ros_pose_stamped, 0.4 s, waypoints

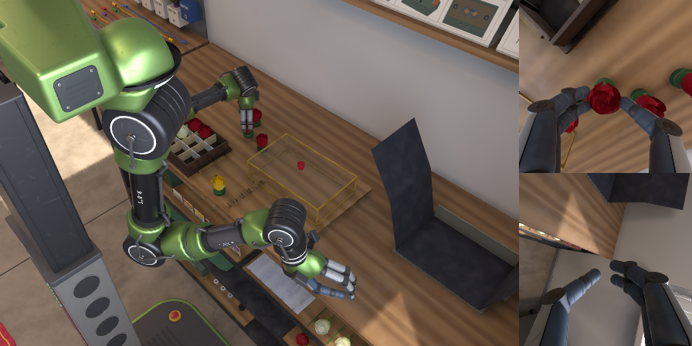R 281 -537 246, 42 -66 -62, 33 -52 79, 13, tips 0 -15 146, 12 14 146, -12 14 147. L 642 193 81, 0 0 -100, 72 69 0, 39, tips 0 27 145, 12 -30 147, -12 -27 146. Base. Camera -203 -835 1164, 46 53 -71, 74 -68 -3
right_pose: {position: {x: 0.2809, y: -0.5367, z: 0.2465}, orientation: {x: 0.863, y: 0.252, z: 0.122, w: 0.420}}
right_gripper: {position: 0.0125}
right_thumb: {thumb_x: 0.0000, thumb_y: -0.0154, thumb_z: 0.1457}
right_index: {index_x: 0.0115, index_y: 0.0145, index_z: 0.1463}
right_middle: {middle_x: -0.0115, middle_y: 0.0139, middle_z: 0.1467}
left_pose: {position: {x: 0.6419, y: 0.1933, z: 0.0807}, orientation: {x: 0.391, y: 0.920, z: 0.002, w: 0.000}}
left_gripper: {position: 0.0387}
left_thumb: {thumb_x: 0.0000, thumb_y: 0.0275, thumb_z: 0.1447}
left_index: {index_x: 0.0115, index_y: -0.0297, index_z: 0.1465}
left_middle: {middle_x: -0.0115, middle_y: -0.0270, middle_z: 0.1461}
base: {forward: 0.0000, left: 0.0000, turn_left: 0.000}

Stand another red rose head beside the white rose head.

right_pose: {position: {x: 0.2805, y: -0.5367, z: 0.2466}, orientation: {x: 0.863, y: 0.252, z: 0.123, w: 0.420}}
right_gripper: {position: 0.0122}
right_thumb: {thumb_x: 0.0000, thumb_y: -0.0151, thumb_z: 0.1458}
right_index: {index_x: 0.0115, index_y: 0.0142, index_z: 0.1463}
right_middle: {middle_x: -0.0115, middle_y: 0.0138, middle_z: 0.1468}
left_pose: {position: {x: 0.5893, y: 0.2233, z: 0.1450}, orientation: {x: 0.378, y: 0.926, z: 0.001, w: 0.000}}
left_gripper: {position: 0.0236}
left_thumb: {thumb_x: 0.0000, thumb_y: 0.0198, thumb_z: 0.1429}
left_index: {index_x: 0.0115, index_y: -0.0217, index_z: 0.1444}
left_middle: {middle_x: -0.0115, middle_y: -0.0224, middle_z: 0.1449}
base: {forward: 0.0000, left: -0.0001, turn_left: 0.000}
